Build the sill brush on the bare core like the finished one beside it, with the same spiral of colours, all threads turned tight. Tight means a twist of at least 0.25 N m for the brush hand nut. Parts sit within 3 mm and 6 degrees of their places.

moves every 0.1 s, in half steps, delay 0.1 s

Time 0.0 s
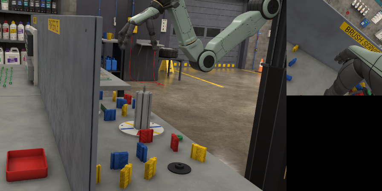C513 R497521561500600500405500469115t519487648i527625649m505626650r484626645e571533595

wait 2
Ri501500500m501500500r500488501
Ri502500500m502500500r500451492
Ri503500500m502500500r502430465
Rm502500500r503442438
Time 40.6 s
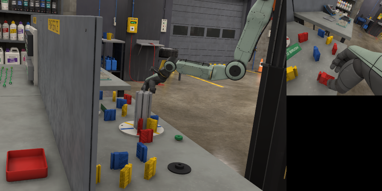C513 R512605685475596490462500592032t519530649i531582650m508582650r486548580e622546634

R500542500t500501500i500497500m500497500
R500538500t500505500i500494500m500494500
R503528500t500508500i500491500m500491500
R502516499t500511500i500493500
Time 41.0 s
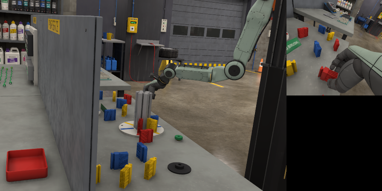C513 R512613685474596490462500592022t519535649i531576650m508576650r486548580e622546634

Rt500509500i500494499m500494499
R500500500t500499499i500498499m500498499
Rt501505498i499495499m499495498r500500498
Rt502513495i498492497m499492496r500500496
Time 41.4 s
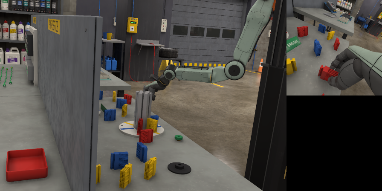C513 R512614685474596490462500593016t519537649i531573650m509573650r486548580e622546634

Rt502519494i498491497m499492496
R499496498r500500496
R498476494i499491497m500492497r500500497
R496454488499496498500r500500497
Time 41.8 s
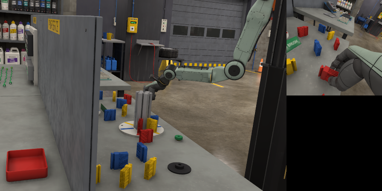C513 R512613685474596490462500593014t519539648i530572650m508572649r486548575e622546634

R486440467499486498500r500501497
R477434446500478500500
R474436436500470500500r500501497
R471438433499466498500
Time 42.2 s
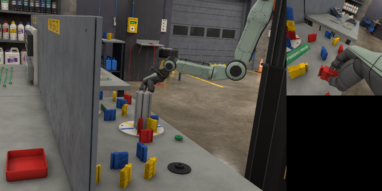C513 R509600676476596487451500587014t519539648i531571650m509572649r486549571e623546633

R470440431497464500500r500501497
R469442430498464501500
R470442429500464500500
R470442429499464498500r500501499
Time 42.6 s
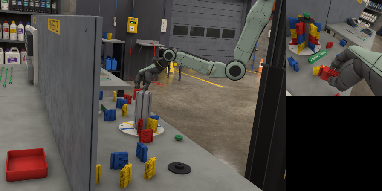C513 R502587661481596481430500571014t519539648i531571650m509572649r486550568e621546632

R473442429497464500500
R475442428497464500500
R482444427497464500500
R489442426497464500500
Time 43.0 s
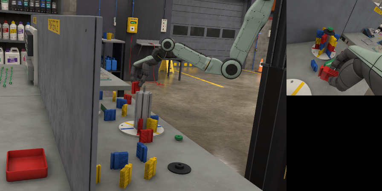C513 R497574644487596476413501550014t519539648i531571650m509572650r486551567e615545632

R505442427499464498500
R521446431500466500500
R543462442497470500500
R556482455497476500500
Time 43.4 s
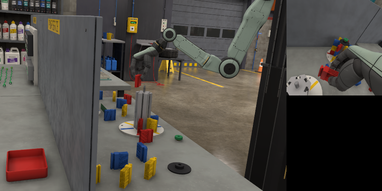C513 R502562627495596474403501523014t519539648i531571650m509572650r486551567e613544630

R544506472497486500500
R527524486499494498500
R509520495
hold
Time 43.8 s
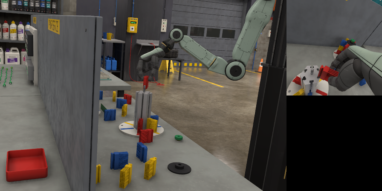C513 R509564623497596473401501517014t519539648i531571650m509572650r486551567e619546629

hold
hold
R503498500498496501500
R504500499498494504500
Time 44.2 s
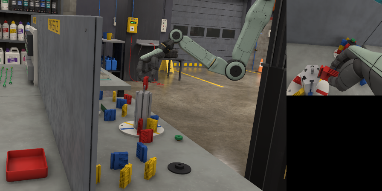C513 R509564623497596472401501516014t519539648i531571650m509572650r486551567e619546629

R503506500500496503500
R500508500
R500510500
R500510500
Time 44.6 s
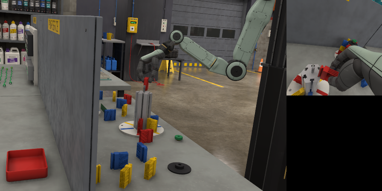C513 R509566623496596472401500514014t519539648i531571650m509572650r486551567e620546629

R500510500
R500508500
hold
hold
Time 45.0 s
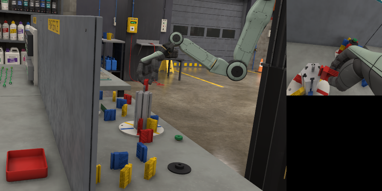C513 R509568623496596472401500514014t519539648i531571650m509572650r486551567e621546629

hold
R501518502
R501536502
R502550499
R502558499
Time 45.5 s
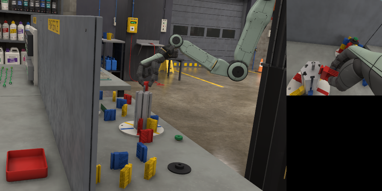C513 R509573623496596472401500514014t519539648i531571650m509572650r486551567e623547629

R500574500
R500584500
R500590500
R500588500
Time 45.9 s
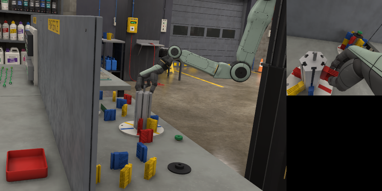C513 R509590623497596472401500514014t519539648i531572650m509572650r486551567e626547628

R502580499
R502570499
R500554500
R500538500
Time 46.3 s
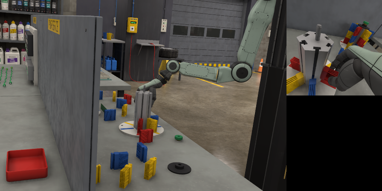C513 R509607623497596472401500514014t519539648i531572650m509572649r486551567e627547628

R500522500
R502512499
hold
hold
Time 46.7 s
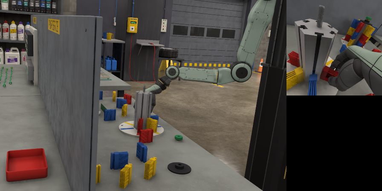C513 R509611623496596472401500514014t519539648i531571650m509572650r486551567e627547628

R500500500
hold
Rt502514496i499493498m499494498
Rt501505499i500498499m500498499
Rt500499500i500501500m500501500
hold
Rt500499500i500501500m500501500
Rm500501500
Rt500499500i500501500m500501500
Rm500501500
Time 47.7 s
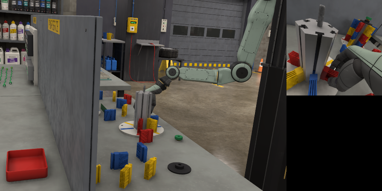C513 R509611623496596472401500514018t519536648i531574650m509574650r486551567e627547628

R500496500i500501500
R500476500t500496500i500506500m500506500r500499503
R498456504503500500500t500494500i500508500m500508500r500499506
R482446519510500500500r500499506
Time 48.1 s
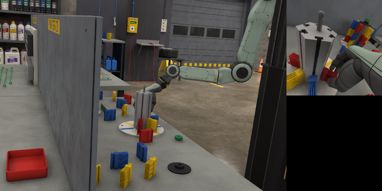C513 R509608623496596472401500514025t519534648i531577650m509578650r486551569e627547628

R466450538520500496500r500499507
R455464549527500496500r500499506
R450478553532500495500r500499505
R449488554535502492500
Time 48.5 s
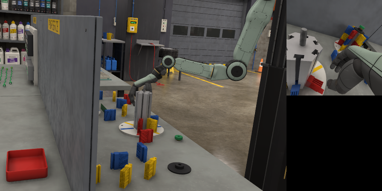C513 R500598634499600491401500514033t519530648i531582650m509582650r486549578e617545629

R449490554536502494500
R452494555535500495500
R452498555535500495500
R452504555535502495500
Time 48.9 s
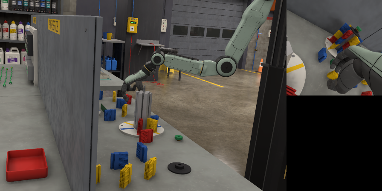C513 R491597646503599514401501515033t519530648i531582650m509582650r486549579e607542630

R453510551532502498500
R468520536522500498500
R484526521510500500500
R495520509
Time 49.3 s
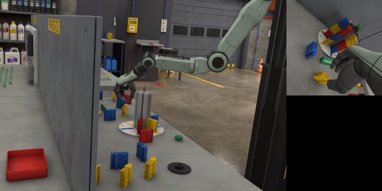C513 R482600657506594533401501516033t519530648i531582650m509582650r486549579e595537630

hold
R500500500
hold
R500504500
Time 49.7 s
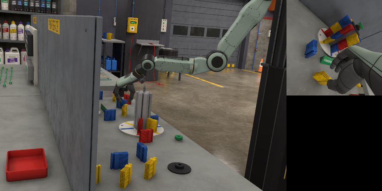C513 R482601657505594533401500516033t519530648i531582650m509582650r486549579e595537630

R500518500502500499500
R498532501
R498540501
R500544500t500501500i499498500m499498500
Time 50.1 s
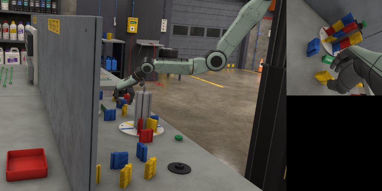C513 R482607657506594534401501516033t519530648i531582650m509582650r486549579e593536630

R502538499t500504500i499495500m499495500
R502528499t500508500i500492500m500492500
R500514500t500510500i500490500m500490500
R500504500t500510500i500495500m500495500
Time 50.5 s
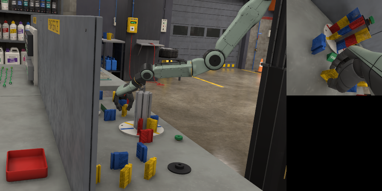C513 R482614657506594534401501516021t519535648i531576650m508576650r486549579e592535630

Rt500499500i500495500m500495500
Rt501502499i500498499m500498499
Rt501510497i499494498m500494497r500500497
Rt502519494i498493497m499493496
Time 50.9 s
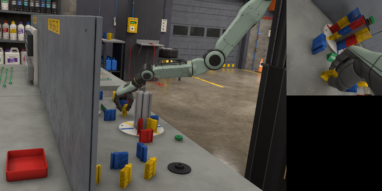C513 R482614657506594534401500516016t519537649i531572650m508572650r486549579e591535630

R500496500t502519494i498492497r500500496
R499474498t502519494i499491497m499491497r500500497
R499446493i499490497r500500497
R500424474500502500500r500500497
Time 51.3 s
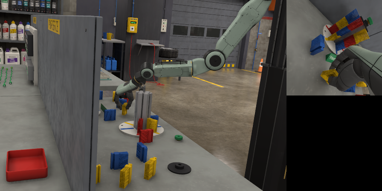C513 R482608656506594534401500516014t519539648i531572650m508572650r486549574e593536630

R502416455m500491496r500501497
R502418436500500500500
R503426421r500501497
R503434412
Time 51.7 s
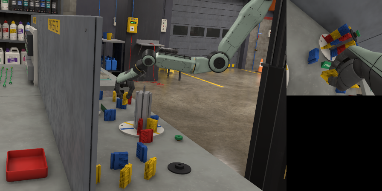C513 R482590643505594534401499516013t519539648i531571650m508571650r486550571e596537625

R503442408r500501497
R503448405
R503450402
R505452401500500500500
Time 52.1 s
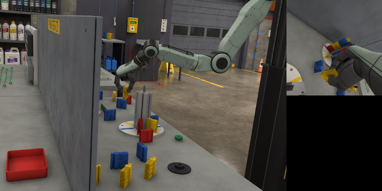C513 R483578623505594534401500516013t519539648i531571650m508571650r486551568e594536618

R507452401
R513452405
R518452405500500500500
R533454411
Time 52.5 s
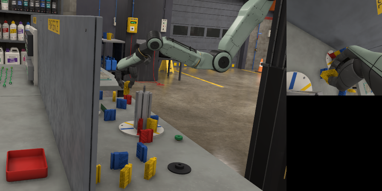C513 R486568602504594534401499516013t519539648i531571650m508571650r486551568e593534609

R548456420
R567468443
R576486467
R558510486
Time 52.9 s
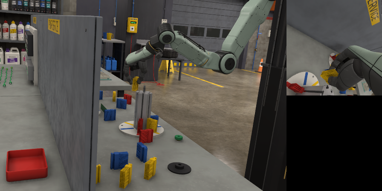C513 R497561589504594534401498516013t519539648i531571650m508571650r486551568e597535604

R532526495
R512522498
hold
R500502500
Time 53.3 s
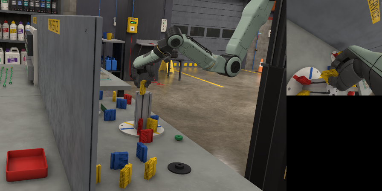C513 R504564587504594534401499516013t519539648i531571650m508571650r486551568e603538605

R501500502
hold
hold
R502500499502496499500
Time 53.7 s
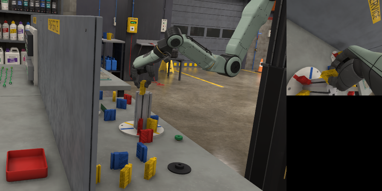C513 R504565587505594534401499516013t519539648i531571650m508571650r486551568e603538605

R502502496503492500500
R503504497
R503506500
R500508500
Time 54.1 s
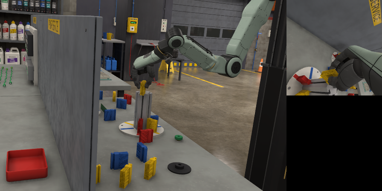C513 R504565587503594535401499513013t519539648i531571650m508571650r486551568e604539606

R498508501
R500510500
R500510500
hold
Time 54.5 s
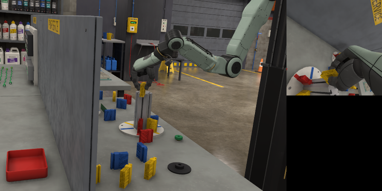C513 R504568587504593535401499513013t519539648i531571650m508571650r486551568e605539606

hold
hold
R500510500
R500520500
R500526500
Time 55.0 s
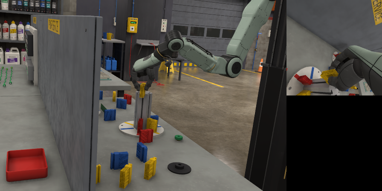C513 R504568587503594535401499513013t519539648i531571650m508571650r486551568e605539606

R500534500
R500558500
R503578500
R503580500
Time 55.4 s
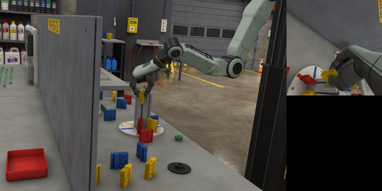C513 R504580587504593535401499513013t519539648i531571650m508571650r486551568e607541607

R501570502
R500552500
R500536500
R500522500
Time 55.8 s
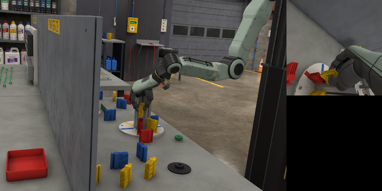C513 R504594587504593535401499513013t519539648i531571650m508571650r486551568e608541608

R501512502
hold
hold
R500500500
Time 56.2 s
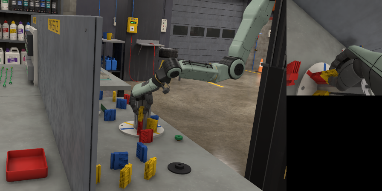C513 R504596587503594535401499513013t519539648i531571650m508571650r486551568e609541608

hold
Rt501514496i499493498m499493497r500501500
Rt500505499i500498499m500498499
Rt500499500i500501500m500501500r500499500
Rr500499500
Rt500499500i500501500m500501500
Ri500501500
Rt500498500i500502500m500502500
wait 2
Rt501500500i500502500m500502500r500499505
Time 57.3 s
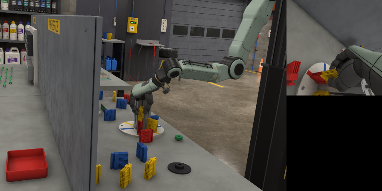C513 R504596587503594535401499513021t519535648i531575650m508575650r486551568e609541608

R500496500i500502500m500503500r500499506
R500472500t500496500i500505500m500506500r500500508
R500446497t500495500i500506500m500506500r500499506
R503420487500502500500r500499505
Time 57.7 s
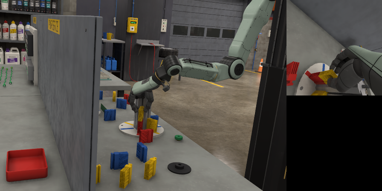C513 R504590587503594535401498513029t519532649i531580650m508581650r486549576e609541608

R506402482502506499500r500499503
R517400496502514499500
R533410522502520499500
R548434553500524500500
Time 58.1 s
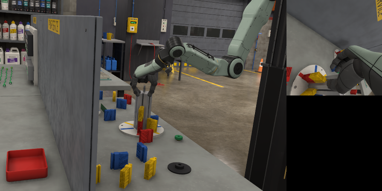C513 R507572586505594535402498520033t520530648i531582650m508583650r486548579e607540606

R559458576499528498500
R563480588500528497500
R561494592503528497500
R558506594502528499500
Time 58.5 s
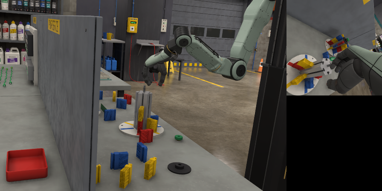C513 R522563605513594532409498541033t520530648i531582650m508583650r486548579e614544612

R557512593502528499500
R557516596502530499500
R555516597502528499500
R552516596502528499500
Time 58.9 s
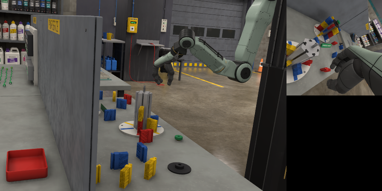C513 R534566625519594528419499559033t520530648i531582650m508583650r486548579e624547620

R551514598502528499500
R547514599502528499500
R545516600502528499500
R543516601502528499500
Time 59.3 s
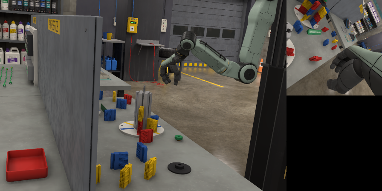C513 R545570647525594523434500575033t520530648i531582650m508583650r486548579e632548625

R540516604502528499500
R539516605502528499500
R536516605503526500500
R534514606503526500500
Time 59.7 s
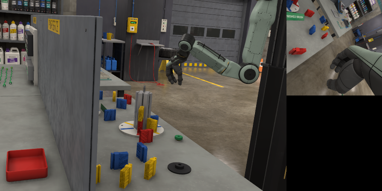C513 R554573669530594517450500587033t520530648i531582650m508583650r486548579e635548627

R533514607503528500500
R528514608503528500500
R526516608503528500500
R524516609502526499500
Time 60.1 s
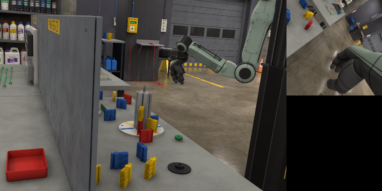C513 R561576692533594510470500595033t520530648i531582650m508583650r486548579e631548630

R524516609502526499500
R526518608504528499500
R526518608504526499500
R524520606503522500500
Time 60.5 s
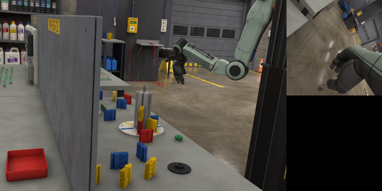C513 R565579713535594504488500599033t520530648i531582650m508583650r486548579e625547636

R523524602503516500500
R520530585503510500500
R515532563
R508520535
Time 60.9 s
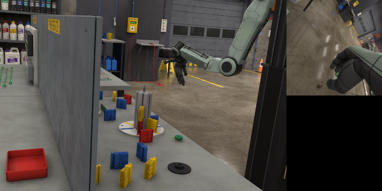C513 R570585733535594500499500600033t520530648i531582650m508583650r486548579e619544646

hold
hold
hold
hold
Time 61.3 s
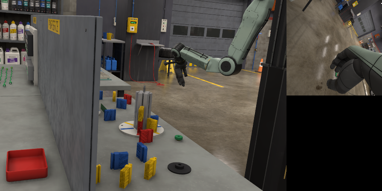C513 R571587735535594501498499600033t520530648i531582650m508583650r486548579e619544647

B503500505
B509500513
R499500498500502500500 B516500522
R495502497 B522501531
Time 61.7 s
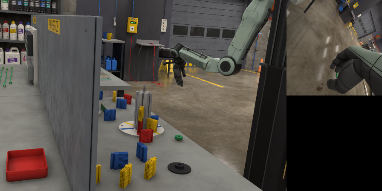C513 R564587731534594502495499600033t520530648i531582650m508583650r486548579e615544645

B527501540
B532501546
R500498497500498500500 B536502551
B539502557
